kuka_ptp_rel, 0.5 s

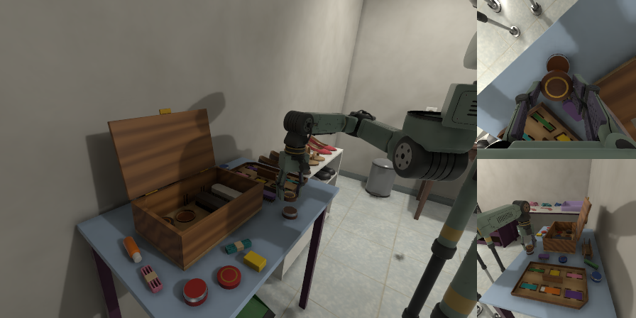R joints 58 90 -82 137 -84 96 -63, 548 54 74, 0 0 -100, 62 79 0, 55. Torso joints 616. Base. Camera 263 700 456, 58 -73 -36, -77 -63 3

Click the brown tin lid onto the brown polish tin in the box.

PTP_REL {A1 -1.66, A2 -2.29, A3 -5.59, A4 2.85, A5 -5.52, A6 -2.47, A7 -4.32}
GRIP(45.5)
